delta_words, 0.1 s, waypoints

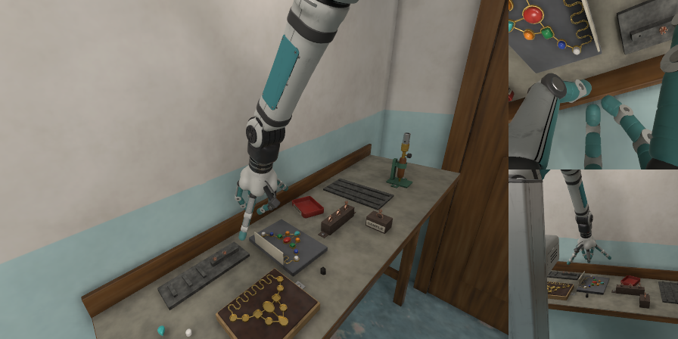R -33 376 598, -18 95 27, -80 -30 52, 19, tips 0 -17 146, 110 -36 131, 11 14 146, -10 14 146, -113 -37 129. Base. Camera 501, -4 40 92, 100 9 0

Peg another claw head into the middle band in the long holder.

R left 59 down 21 near 43 tipnear 9 ccw 3 tipright 6 close 1t500501500i503499496m500500500r500500500l500500500 B500500500
